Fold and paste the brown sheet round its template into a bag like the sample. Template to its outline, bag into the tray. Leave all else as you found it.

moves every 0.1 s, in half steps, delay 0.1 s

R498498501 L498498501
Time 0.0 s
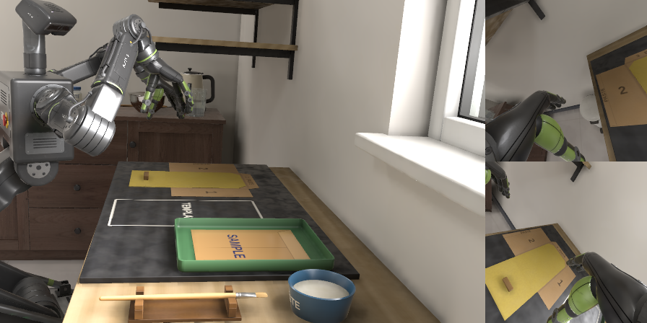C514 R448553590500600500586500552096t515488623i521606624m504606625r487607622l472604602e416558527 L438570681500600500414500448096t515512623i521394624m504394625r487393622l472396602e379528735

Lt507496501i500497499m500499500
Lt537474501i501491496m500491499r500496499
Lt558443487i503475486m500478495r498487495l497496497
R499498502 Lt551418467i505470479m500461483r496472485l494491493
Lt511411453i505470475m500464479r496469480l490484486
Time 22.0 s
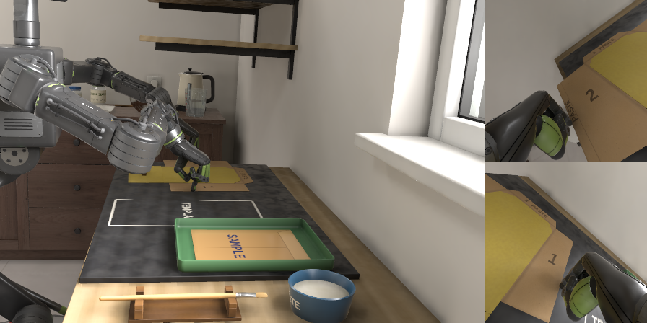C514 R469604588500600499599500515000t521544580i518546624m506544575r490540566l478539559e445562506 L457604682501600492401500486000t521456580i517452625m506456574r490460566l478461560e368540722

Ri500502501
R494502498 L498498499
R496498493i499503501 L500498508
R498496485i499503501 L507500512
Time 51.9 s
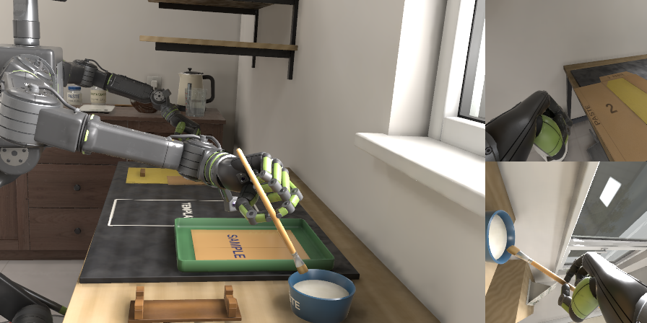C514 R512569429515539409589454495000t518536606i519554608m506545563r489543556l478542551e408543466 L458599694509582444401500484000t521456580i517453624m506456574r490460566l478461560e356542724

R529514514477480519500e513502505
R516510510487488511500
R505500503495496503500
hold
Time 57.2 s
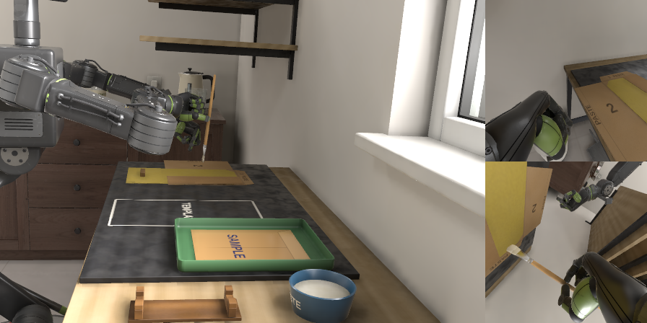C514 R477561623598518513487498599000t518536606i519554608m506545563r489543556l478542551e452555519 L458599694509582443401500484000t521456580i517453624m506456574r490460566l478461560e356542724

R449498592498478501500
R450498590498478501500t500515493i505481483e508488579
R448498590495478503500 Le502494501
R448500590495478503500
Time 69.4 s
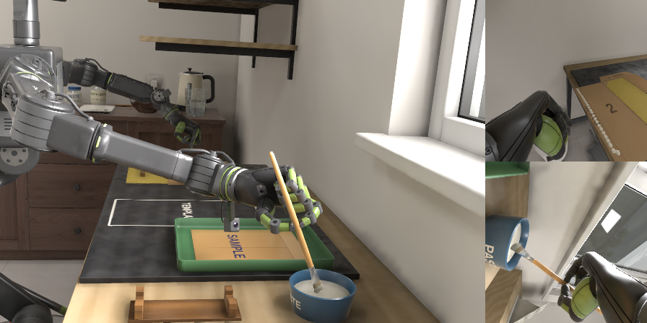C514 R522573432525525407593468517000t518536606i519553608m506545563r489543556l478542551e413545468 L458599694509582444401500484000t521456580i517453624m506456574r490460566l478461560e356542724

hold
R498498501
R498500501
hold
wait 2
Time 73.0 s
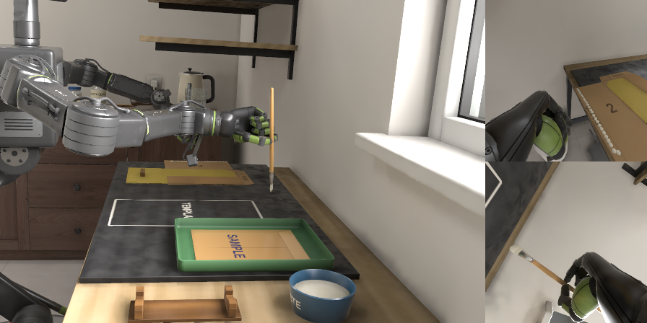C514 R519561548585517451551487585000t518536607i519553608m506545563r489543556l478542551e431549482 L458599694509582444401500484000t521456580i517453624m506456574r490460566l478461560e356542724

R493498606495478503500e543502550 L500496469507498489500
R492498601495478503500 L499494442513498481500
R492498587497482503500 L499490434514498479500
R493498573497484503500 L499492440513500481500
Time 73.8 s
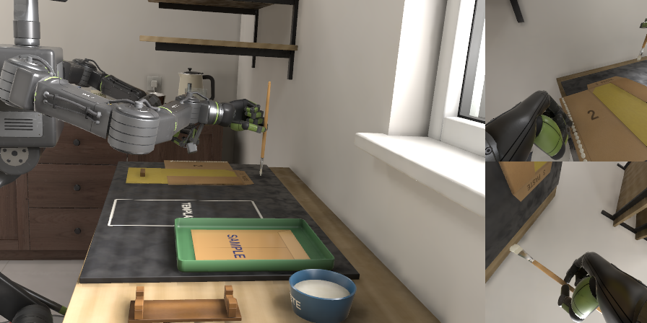C514 R517560588595518475527495596000t518536607i519553608m506545563r489543556l478542551e446551502 L459597677527585455404522484000t521456580i517453624m506456574r490460566l478461560e355542724

R492498587496482501500e525492556 L501504451511498482500
R493498599495480503500e525494569 L500514459510498484500
R491496607495478503500e524492574 L501520473507500489500
R489498605495478503500t500516492i505482484e520492575 L499524489
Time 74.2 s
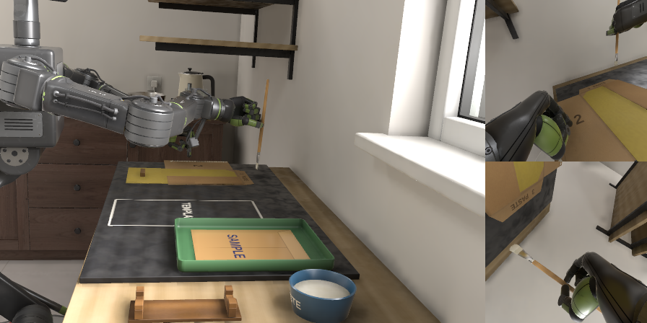C514 R516560608597520487514498599000t518536607i519553608m506545563r489543556l478542551e452550515 L460599666539584463408535484000t521456580i517453624m506456574r490460566l478461560e357551723

R489498605497480503500e516488574 L499526498
R490498603497480503500 L499522498
R490504601495478503500 L499514498
R492520595495478503500 L497508497
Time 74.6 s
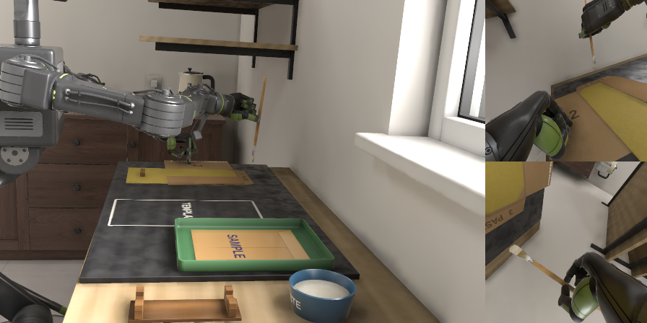C514 R514560632598522501499502600000t517536607i519553608m506545563r489543556l478542551e455547532 L460604665541584464409538485000t521456580i517453624m506456574r490460566l478461560e357555722

R493548581498482501500
R494566563498486501500
R496546532 L499508498
R498514508
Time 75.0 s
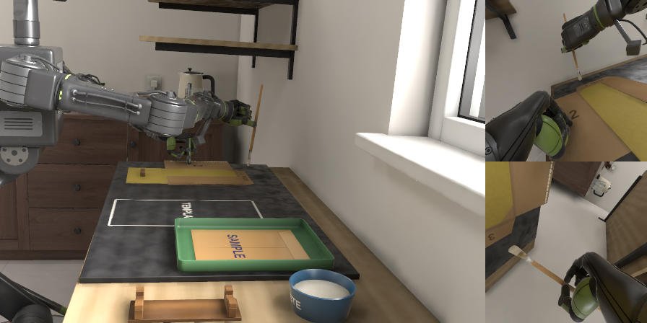C514 R512570650596524513486505599000t517536607i519553608m506545563r489543556l478542551e455551546 L460604665541584464409538485000t521456580i517452624m506456574r490460566l478461560e357555722

hold
hold
hold
hold
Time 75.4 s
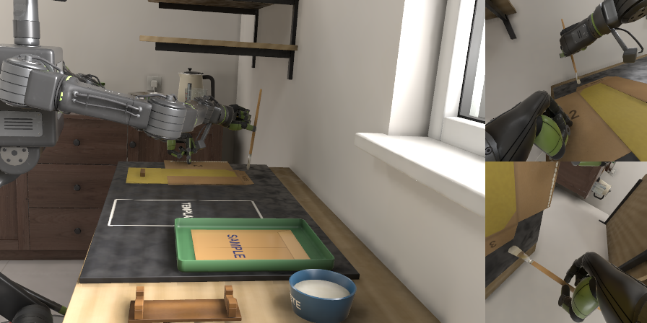C514 R512572652596524514485505599000t517536607i519554608m506545563r489543556l478542551e454552547 L460604665541584464409538485000t521456580i517452624m506456574r490460566l478461560e357555722

R499498496
R500500494
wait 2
R496498499
R483502502
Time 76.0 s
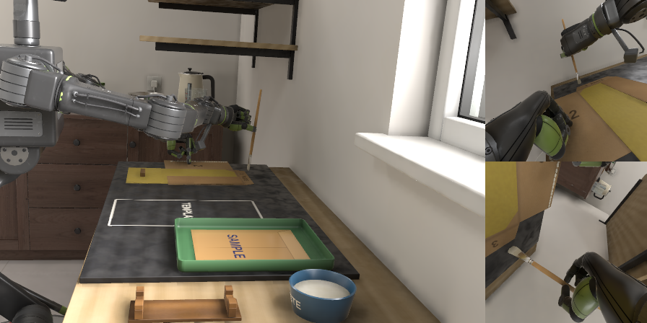C514 R512572651596524514485505599000t517536607i519554608m506545563r489543556l478542551e454552546 L460604665541584464409538485000t521456580i517452624m506456574r490460566l478461560e357555722

R468506502 Li500499500
R473508501
R486508498e499502502
R494506498
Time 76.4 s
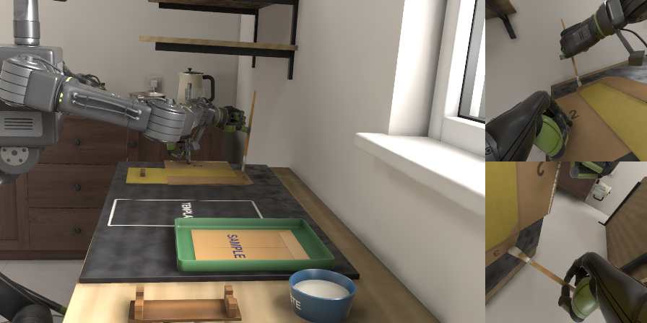C514 R508573652596524514485505599000t517536607i519554608m506545563r489543556l478542551e454554546 L460604665541584464409538485000t521456580i517453624m506456574r490460566l478461560e357555722

hold
hold
R501500498
R501500496
R505500481500502500500
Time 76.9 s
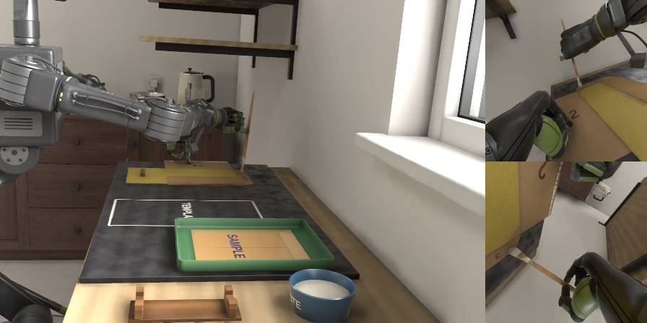C514 R507574652596523514485505599000t517536607i519554608m506545563r489543556l478542551e454554546 L460604665541584464409538485000t521456580i517453624m506456574r490460566l478461560e357555722

R509498465500506500500 Li499498500
R510498455500508500500
R508498454500506500500 Li499497500
R507498456500506500500
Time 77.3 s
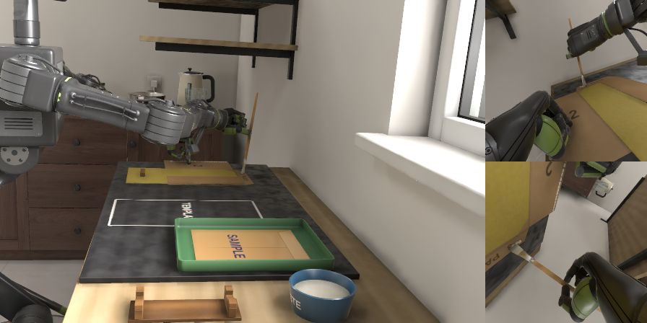C514 R509574645597523510489505599000t517536607i519554608m506545563r489543556l478542551e454554542 L460604665541584464409538485000t521456580i517453624m506456574r490460566l478461560e357555722

R507498456500506500500
R507498456500506500500
R505498458500508500500 Li499496501
R505498456500508500500
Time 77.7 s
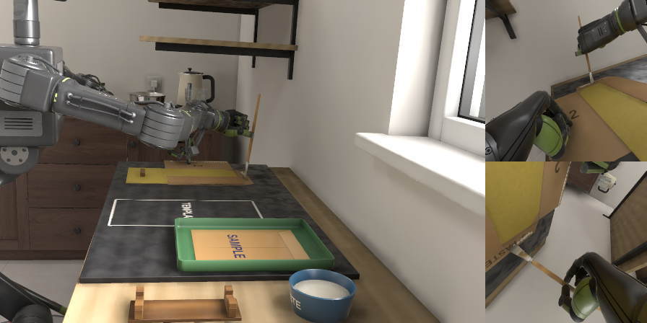C514 R510574636597524506493505600000t517536607i519554608m506545563r489543556l478542551e454555534 L460604665541584464409538485000t521456580i517453624m506456574r490460566l478461560e357555722

R507498456500508500500 Li499495501
R507498456500506500500 Li499495501
R507498458500506500500e497494470 Li499494501
R507498456500508500500e497494470 Li499493501
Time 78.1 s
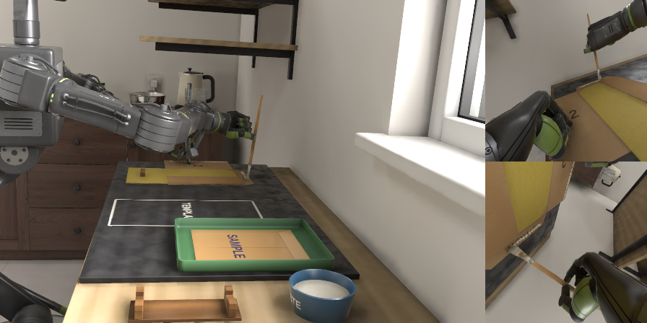C514 R512574628597524501498505600000t517536607i519554608m506545563r489543556l478542551e453556528 L460604665541584464409538485000t521456580i517453624m506456574r490460566l478461560e357555722

R507498456500508500500e496498474 Li499493501
R507498456500508500500e495500472 Li499492502
R507494458500508500500e495496472
R502484469 Li498492502
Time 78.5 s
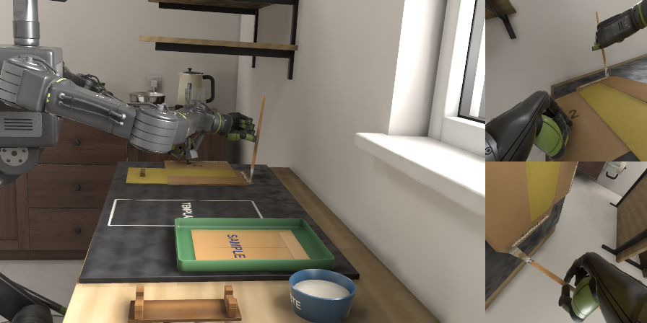C514 R513574617597524495504505600000t517536607i519554608m506545563r489543556l478542551e452555521 L460604665541584464409538485000t521456580i517450625m506456574r490460566l478461560e357555722

R500468475502504499500 L498502499
R499450456506508500500 L498484501
R497442431512514501500 L497464505499498502500i499495501
R495456416518520501500 L495454517497498505500i500501500
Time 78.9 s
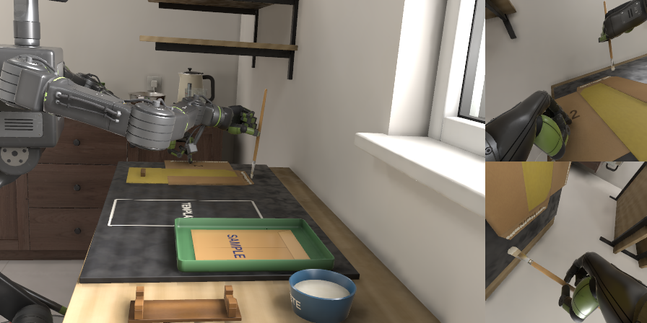C514 R514567609597524491509502600000t517536606i519554608m506545563r489543556l478542551e451552516 L460602666540584464408537485000t521456580i516447626m506456574r490460566l478461560e357554722

R494480414523526500500 L494462531493498511500i501504499
R495498416523526500500e474516450 L495480544490500514500i501504499
R494502420520522501500 L497496553487502517500
R495500422518520501500 L498502555487502519500
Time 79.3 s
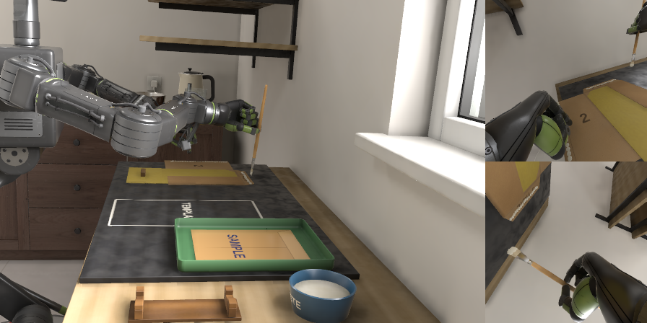C514 R513563590594527478526486595000t517536606i519554608m506545563r489543556l478542551e446553504 L459596673533585459406528483000t521456580i517451625m506456574r490460566l478461560e354547724

R495502424516520500500 L498502553487500519500i500501500
R495502424516520500500 L497502553487500517500
R494500420518522501500 L496506557487502519500
R493500407523524500500 L495508565486502523500
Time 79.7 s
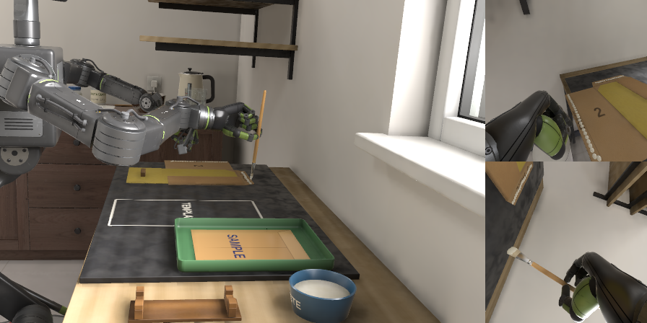C514 R512564574589532469540474588000t517536606i519554608m506545563r489543556l478542551e440556494 L458597685521584451403513481000t521456580i517452625m506456574r490460566l478461560e353542724

R493502399525526500500e458494448 L498502553486502521500
R490504396524528502500e457488450 L498498524491502510500
R487506399524528502500e456488453 L497498503
R484510403525530500500
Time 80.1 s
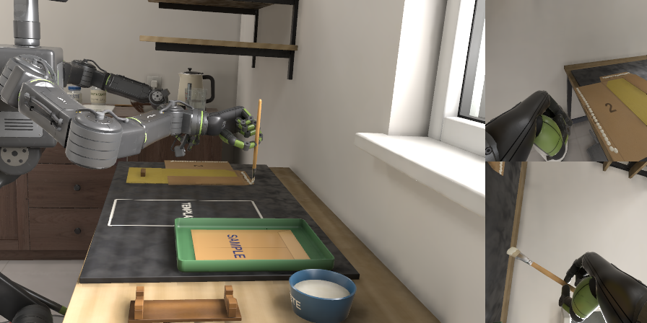C514 R510565552582540458556460572000t516536606i519554608m506545563r489543556l478542551e431555483 L457598694510582443402500482000t521456580i517452625m506456574r490460566l478461560e355542724

R482512404525530500500
R481512406525528500500
R481512406527528501500t503516492
R482512404527528501500
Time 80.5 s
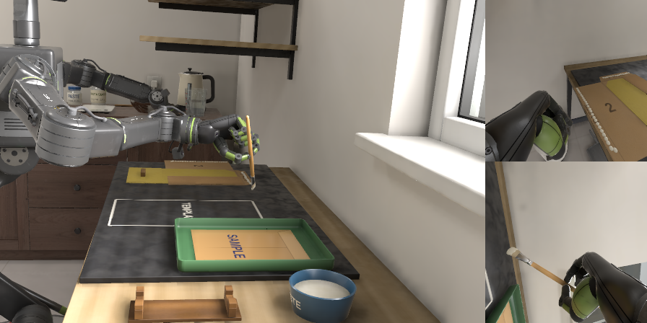C514 R507568534573548451568450553000t516536606i519554608m506545563r489543556l478542551e421552474 L457598694510582444402500482000t521456580i517452625m506456574r490460566l478461560e355542724

R482510404526528503500
R481510406524530502500
R481510408525530500500
R480514410525528500500
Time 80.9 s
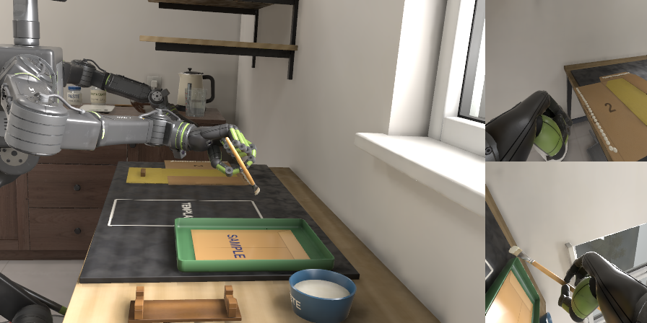C514 R503571513561559447578443527000t517536607i519553608m506545563r489543556l478542551e411547467 L457598693510582444402500482000t521456580i517452625m506456574r490460566l478461560e355542724

R481512414525528500500
R480512420526528503500
R478512424526528503500
R480512427525528500500
